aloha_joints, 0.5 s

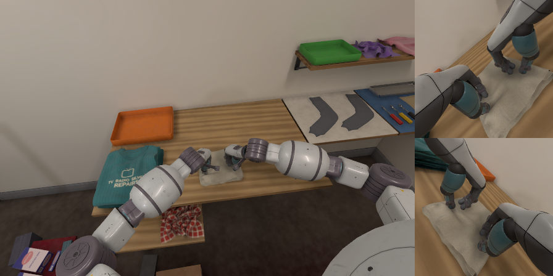R joints 101 34 -74 100 44 -68 47, 823 -21 802, 4 0 -100, 94 33 4, 14, tips 21 41 153, 30 75 155, 6 75 155. L joints 103 43 -77 99 52 -59 39, 837 113 802, 4 -1 -100, -93 37 -4, 14, tips 21 -41 153, 30 -75 154, 6 -75 154. Torso joints 333. Base. Camera 196 188 1660, 70 -10 -71, -21 -98 -6
[1.805, 0.758, -1.341, 1.733, 0.909, -1.028, 0.677, 0.12, 0.021, -0.041, 0.153, 0.030, -0.075, 0.154, 0.006, -0.075, 0.154, 1.759, 0.601, -1.292, 1.747, 0.761, -1.181, 0.822, 0.12, 0.021, 0.041, 0.153, 0.030, 0.075, 0.155, 0.006, 0.075, 0.155, 0.333, 0.000, 0.000, 0.000]

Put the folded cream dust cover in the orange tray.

[1.781, 0.799, -1.334, 1.818, 0.882, -1.048, 0.719, 0.16, 0.022, -0.036, 0.154, 0.030, -0.075, 0.155, 0.006, -0.075, 0.154, 1.736, 0.621, -1.290, 1.828, 0.731, -1.218, 0.868, 0.15, 0.021, 0.037, 0.154, 0.030, 0.076, 0.155, 0.006, 0.075, 0.155, 0.333, 0.000, 0.000, 0.000]
